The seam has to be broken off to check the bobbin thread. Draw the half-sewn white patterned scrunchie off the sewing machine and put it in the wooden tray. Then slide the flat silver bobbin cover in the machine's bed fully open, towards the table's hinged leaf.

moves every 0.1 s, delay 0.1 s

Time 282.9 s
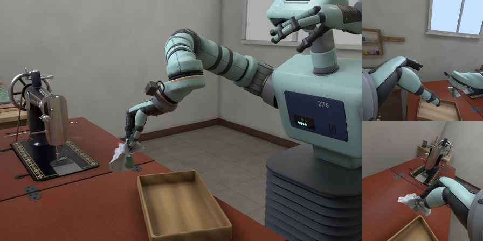C516 R473564434468590471432500573000t512532605i514543605m505537553e504513503 L549507404430556545567528568081t513510603i518411604m503411605e642536366

R539500473500491499500
R536507475500492499500
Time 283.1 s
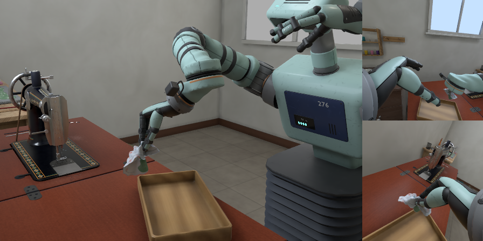C516 R482564427470590469427499569000t512532605i514543605m505537553e507512499 L549507404430556545567528568081t513510603i518411604m503411605e642536366

R531514479500494499500e509514478
R526519482500496499500e507519479
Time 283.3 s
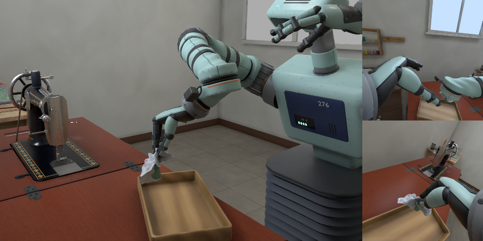C516 R490566421472590468423500564000t512532605i514543605m505537553e510513494 L549507404430556545567528568081t513510603i518411604m503411605e642536366

R520524486
R517526489499499500500e508516483
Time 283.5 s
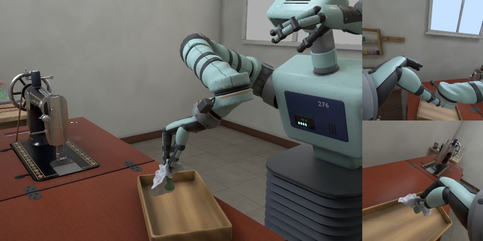C516 R495571417474591467422500563000t512532605i514543605m505537553e512516489 L549507404430556545567528568081t513510603i518411604m503411605e642536366

R514527491e509514484
R512526492
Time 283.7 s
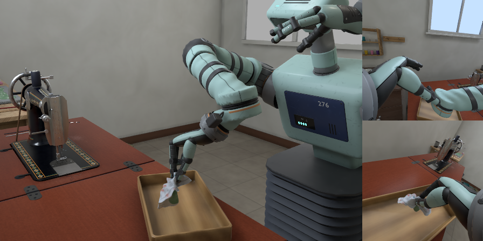C516 R498576416474591467422500562000t512532605i514543605m505537553e514519486 L549507404430556545567528568081t513510603i518411604m503411605e642536366

R510525494
R509522495
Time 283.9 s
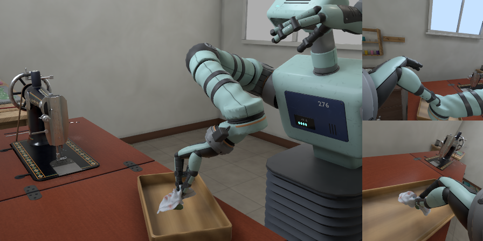C516 R501584413474591467422500562000t512532605i514543605m505537553e516522482 L549507404430556545567528568081t513510603i518411604m503411605e642536366

R505512498
hold
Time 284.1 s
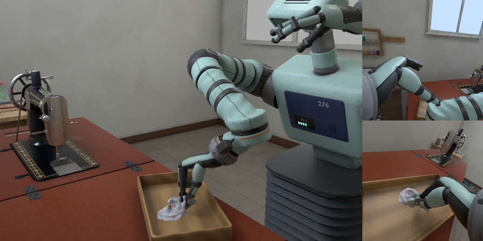C516 R502588412474591467422500562000t512532605i514543605m505537553e517526480 L549507404430556545567528568081t513510603i518411604m503411605e642536366

R501498502500499500500
hold
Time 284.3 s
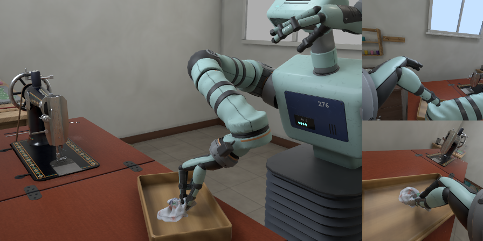C516 R503589412474591467422500562000t512532605i514543605m505537553e517526480 L549507404430556545567528568081t513510603i518411604m503411605e642536366

Rt502516495
Rt502510496i501493497m500500502
Rt501500498i499505500m500499506
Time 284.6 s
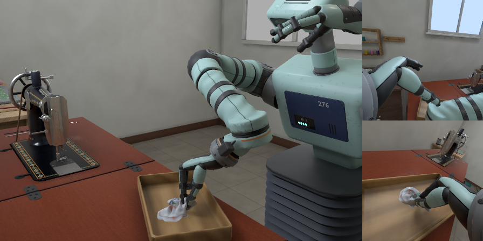C516 R503589412474591467421500562000t512532606i514543605m505537553e517526480 L549507404430556545567528568081t513510603i518411604m503411605e642536366

Rt501493499i498513501m500499507
Rt501492499i499513500m500500505
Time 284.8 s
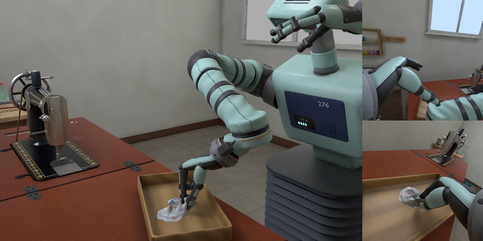C516 R503589412474591467421500562000t512531605i514543605m505537557e517526480 L549507404430556545567528568081t513510603i518411604m503411605e642536366

Ri499512499m500500504
Ri500505498
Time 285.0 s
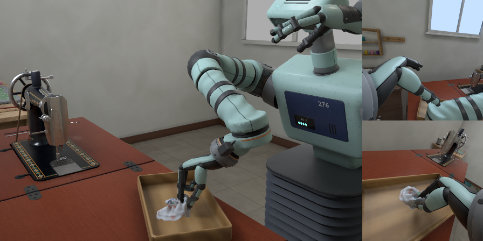C516 R503589412474591467421500562005t513526604i513552607m505537560e517526480 L549507404430556545567528568081t513510603i518411604m503411605e642536366

Rt500499500i500502499
R500496501
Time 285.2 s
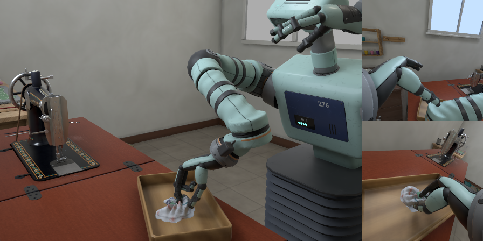C516 R503589412474591467421500562009t513524604i513555605m505536562e517526480 L549507404430556545567528568081t513510603i518411604m503411605e642536366

R500485501
R499473502
